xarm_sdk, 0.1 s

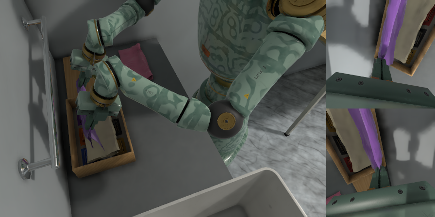R 613 -19 197, 50 -3 -87, 87 -3 50, 2. L 619 160 198, 49 -2 -87, -87 3 -49, 2. Base. Camera 540 583 782, -21 -55 -81, -94 35 -1
right.set_servo_cartesian([612.8, -19.5, 197.0, 150.1, 0.4, 87.6])
right.set_gripper_position(17)
left.set_servo_cartesian([618.8, 160.2, 197.6, -150.7, -0.1, -92.1])
left.set_gripper_position(17)
base.move(0.0, 0.0, 0.0)

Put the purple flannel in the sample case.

right.set_servo_cartesian([640.8, -21.0, 187.6, 148.4, 0.6, 87.5])
right.set_gripper_position(0)
left.set_servo_cartesian([646.0, 159.5, 188.3, -148.8, 0.1, -92.2])
left.set_gripper_position(2)
base.move(0.1, 0.0, 0.0)
